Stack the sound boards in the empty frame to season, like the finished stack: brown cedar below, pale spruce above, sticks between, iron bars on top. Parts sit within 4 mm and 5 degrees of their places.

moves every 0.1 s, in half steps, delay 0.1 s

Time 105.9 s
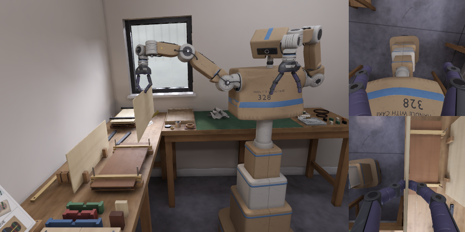C516 R454554573498597475400500506000t500492645i500507646e518503586 L639553525500600500401500490126t500575646i500426647e687486572

hold
hold
hold
hold
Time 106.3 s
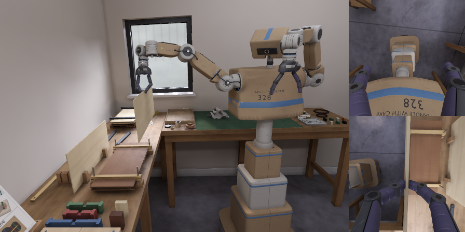C516 R454554573499597475400500505000t500492645i500507646e519502586 L639553525500600500401500489126t500575646i500426647e688486572

hold
hold
hold
hold
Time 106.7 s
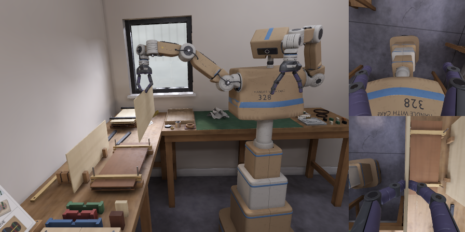C516 R454553573498597475400500505000t500492645i500507646e520502586 L640553525500600500401500489126t500575646i500426647e689486572

hold
R492508495499500512500
R479522484500500522500e497506514
R468532476502500530500
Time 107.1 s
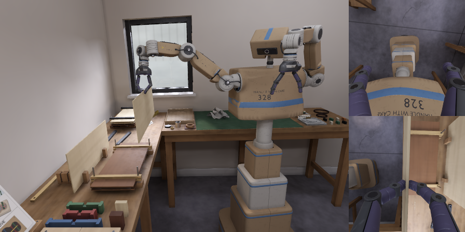C516 R452555572494596474400495505000t500492645i500507646e520501587 L639553525500600500401500489126t500575646i500426647e689486572

R462538473503498534500
R460538473503498538500
R460536473501500538500
R460536471501500540500
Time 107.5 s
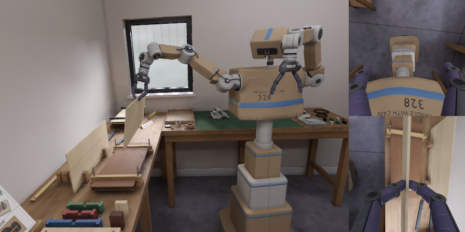C516 R443564566471593476404472504000t500492645i500507646e519504597 L639553525500600500401500489126t500575646i500426647e689486572

R457540467501498540500
R459544469501498540500
R466548473499500538500
R472554474499500538500
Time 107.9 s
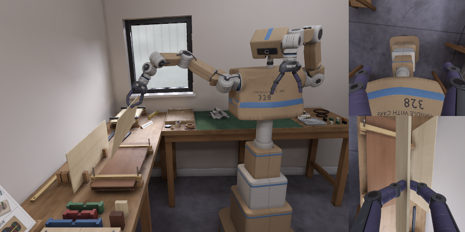C516 R434573560448582477415447503000t500493644i500508646e517512606 L639553525500600500401500489126t500575646i500426647e689486572

R478562478501498538500e483544517
R488572481501498540500e483546513
R501584484499500538500e481552510
R511586489499500534500t500522487i500462473e480552504
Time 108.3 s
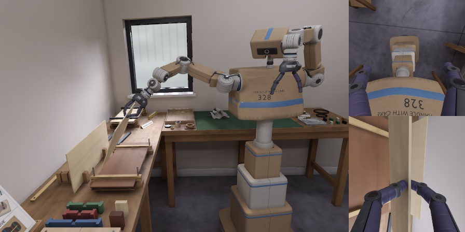C516 R429587555428565477432426502000t500493644i500508647e514520611 L639553526500600500401500489126t500575646i500426647e689486572

R520590494500498530500e479550494
R526590500500500528500e479546482
R528588502500500526500
R528578502500500522500
